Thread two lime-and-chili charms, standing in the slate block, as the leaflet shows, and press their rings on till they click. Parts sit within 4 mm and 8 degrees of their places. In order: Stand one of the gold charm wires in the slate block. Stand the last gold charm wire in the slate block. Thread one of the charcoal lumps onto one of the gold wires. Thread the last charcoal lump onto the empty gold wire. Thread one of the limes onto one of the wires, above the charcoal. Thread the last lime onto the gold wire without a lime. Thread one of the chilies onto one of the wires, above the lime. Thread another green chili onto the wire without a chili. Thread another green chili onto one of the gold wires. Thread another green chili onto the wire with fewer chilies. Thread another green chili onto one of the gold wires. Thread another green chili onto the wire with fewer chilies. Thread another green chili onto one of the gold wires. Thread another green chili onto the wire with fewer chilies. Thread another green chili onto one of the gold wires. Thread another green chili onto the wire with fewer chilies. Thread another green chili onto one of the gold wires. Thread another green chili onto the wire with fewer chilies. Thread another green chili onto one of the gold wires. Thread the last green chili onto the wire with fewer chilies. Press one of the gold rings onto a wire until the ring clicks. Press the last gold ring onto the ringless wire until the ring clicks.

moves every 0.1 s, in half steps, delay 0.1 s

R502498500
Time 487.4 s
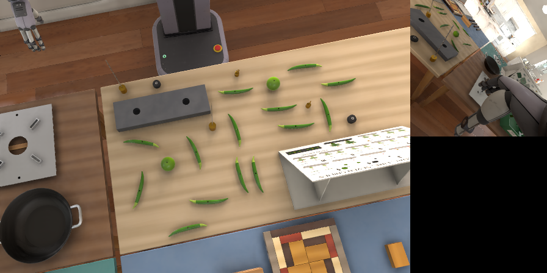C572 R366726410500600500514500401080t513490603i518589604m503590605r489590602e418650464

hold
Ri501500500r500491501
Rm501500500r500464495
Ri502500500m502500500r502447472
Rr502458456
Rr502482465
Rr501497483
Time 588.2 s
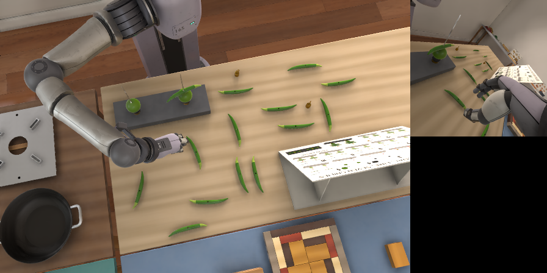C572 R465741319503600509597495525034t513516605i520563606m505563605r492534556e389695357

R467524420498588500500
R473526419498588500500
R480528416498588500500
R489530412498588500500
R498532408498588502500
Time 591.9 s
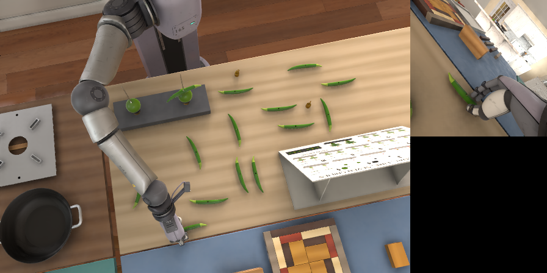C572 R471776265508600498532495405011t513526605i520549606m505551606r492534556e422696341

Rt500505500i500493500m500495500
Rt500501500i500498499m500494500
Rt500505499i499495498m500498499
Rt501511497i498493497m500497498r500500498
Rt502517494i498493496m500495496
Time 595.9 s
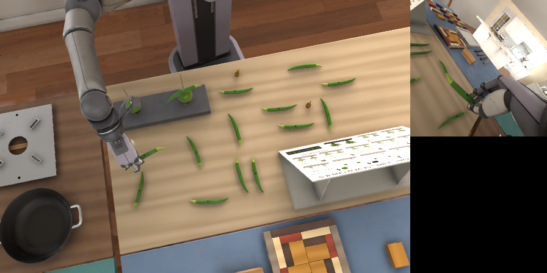C572 R446729319508600497535494407006t513529604i521546606m505548605r491536547e417690410

B477561466
B478557468
B481551471
B483543475
B486535480
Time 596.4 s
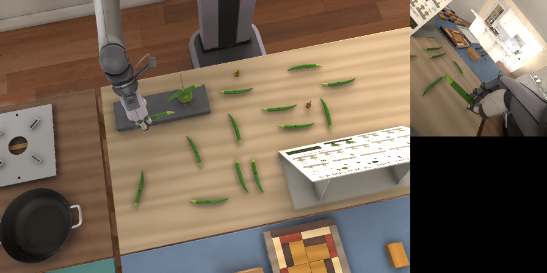C572 R452728342508600496526494404006t513529604i521546606m505548605r491536547e433690439

B490526485
B494517491
hold
hold
hold
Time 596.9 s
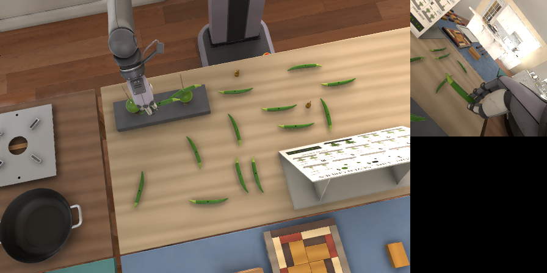C572 R454729348508600496523494403006t513529604i521546606m505548605r491536547e438690446

hold
hold
hold
hold
hold
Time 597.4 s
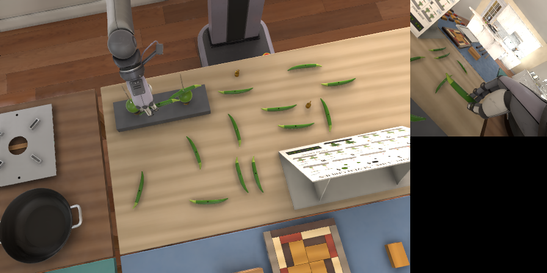C572 R454729348508600496523494403006t513529604i521546606m505548605r491536547e438690446

R486490509500498500500
R466478518500494500500
R437462530500484500500
R415450540500474500500
R403442548502464500500
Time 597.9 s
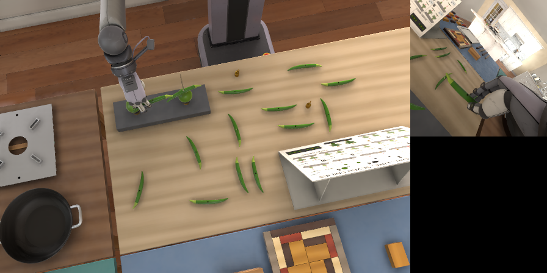C572 R446724352508600497529495405006t513529604i521546606m505548605r491536547e436691448

R400440550500462500500
R414448544500470500500
R432458535500480500500
R457472522
R479484512
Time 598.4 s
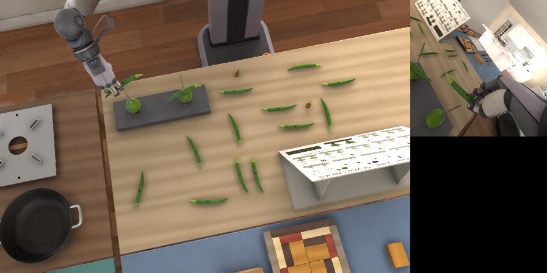C572 R429715359509600499546495412006t513529604i521546606m505548605r491536547e438690446

hold
hold
hold
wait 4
R502502502500506500500
R499506504500514500500
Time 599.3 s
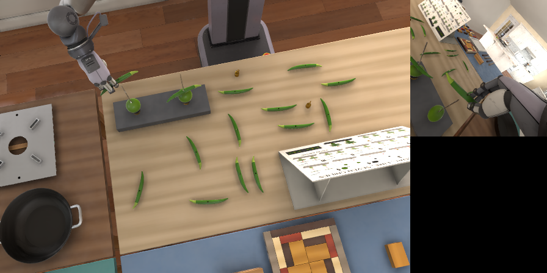C572 R428714360509600499547495412006t513529604i521546606m505548605r491536547e438689446

R499510504500520500500
R499512504500524502500
R502512502500520502500
R502514502500516500500
R502514502
